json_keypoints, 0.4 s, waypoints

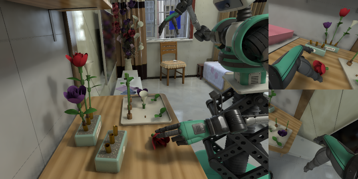R 402 -279 415, 0 0 -100, 100 0 0, 96, tips 15 -12 123, 21 106 124, 4 106 125, -13 107 122, -28 104 102. L 390 409 89, 66 -48 -58, -70 -67 -24, 96, tips 15 11 123, 24 -105 125, 6 -105 126, -10 -40 66, -22 -39 59. Base. Camera 403 986 472, 19 -92 -34, -98 -18 -4
{"right": {"points": [402.0, -279.7, 535.3, 344.1, -279.5, 415.2, 460.1, -279.4, 415.3], "thumb": [14.9, -12.0, 123.1], "index": [21.1, 105.6, 124.2], "middle": [3.9, 106.3, 125.3], "ring": [-12.5, 106.7, 121.6], "little": [-28.1, 104.4, 102.2]}, "left": {"points": [311.4, 466.7, 158.8, 349.4, 369.9, 75.4, 430.9, 447.7, 103.0], "thumb": [15.0, 11.4, 123.3], "index": [23.8, -104.9, 124.6], "middle": [6.1, -105.3, 125.5], "ring": [-10.0, -40.1, 65.7], "little": [-21.6, -38.7, 59.5]}, "base": [0.0, 0.0, 0.000]}

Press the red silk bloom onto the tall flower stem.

{"right": {"points": [402.3, -279.8, 535.2, 344.4, -279.5, 415.2, 460.4, -279.4, 415.3]}, "left": {"points": [319.1, 465.4, 140.0, 357.1, 368.4, 56.9, 438.6, 446.3, 84.2], "thumb": [15.0, 11.4, 123.4], "index": [24.0, -105.8, 124.5], "middle": [6.0, -105.6, 125.5], "ring": [-10.1, -40.4, 65.4], "little": [-21.1, -39.3, 59.1]}, "base": [-0.1, -0.1, 0.000]}
